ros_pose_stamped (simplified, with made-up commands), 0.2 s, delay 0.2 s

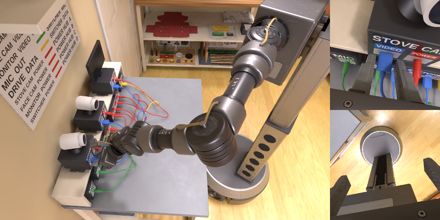R 294 -119 512, 0 0 -100, 0 -100 0, 110. L 394 772 152, 58 38 -72, 54 -84 0, 29. Base. Camera -54 916 924, 39 -50 -78, -80 -60 -1
right_pose: {position: {x: 0.2936, y: -0.1194, z: 0.5122}, orientation: {x: -1.000, y: 0.000, z: 0.000, w: 0.001}}
right_gripper: {position: 0.1100}
left_pose: {position: {x: 0.3944, y: 0.7724, z: 0.1522}, orientation: {x: -0.890, y: -0.262, z: -0.357, w: 0.108}}
left_gripper: {position: 0.0288}
base: {forward: 0.0000, left: 0.0000, turn_left: 0.000}

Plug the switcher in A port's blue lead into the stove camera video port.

right_pose: {position: {x: 0.2933, y: -0.1194, z: 0.5123}, orientation: {x: -1.000, y: 0.000, z: 0.000, w: 0.001}}
left_pose: {position: {x: 0.3535, y: 0.7457, z: 0.2031}, orientation: {x: -0.890, y: -0.262, z: -0.357, w: 0.108}}
left_gripper: {position: 0.0468}
base: {forward: 0.0002, left: 0.0000, turn_left: 0.000}
